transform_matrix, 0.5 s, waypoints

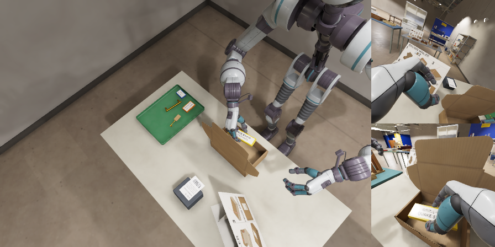R 540 -12 921, -10 53 -84, 98 20 1, 29, tips 22 23 153, 22 87 155, 9 56 78. L 603 315 1081, 22 -79 -57, -96 -27 -1, 32, tips 21 -32 153, 30 -84 155, 6 -85 154. Base. Camera 1093 352 2291, -25 -41 -88, -74 67 -10
right matrix: -0.176 0.979 -0.104 0.540 0.822 0.204 0.532 -0.012 0.542 0.008 -0.840 0.921; gripper: 0.029; thumb: 0.022 0.023 0.153; index: 0.022 0.087 0.155; middle: 0.009 0.056 0.078
left matrix: 0.143 -0.964 0.224 0.603 -0.550 -0.266 -0.792 0.315 0.823 -0.010 -0.568 1.081; gripper: 0.032; thumb: 0.021 -0.032 0.153; index: 0.030 -0.084 0.155; middle: 0.006 -0.085 0.154
base: 0.000 0.000 0.000

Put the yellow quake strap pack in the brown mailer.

right matrix: -0.200 0.971 -0.134 0.551 0.817 0.241 0.523 0.021 0.540 -0.004 -0.842 0.823; gripper: 0.014; thumb: 0.024 0.037 0.151; index: 0.024 0.075 0.153
left matrix: 0.144 -0.964 0.224 0.603 -0.549 -0.266 -0.792 0.315 0.823 -0.009 -0.568 1.080; thumb: 0.021 -0.031 0.153
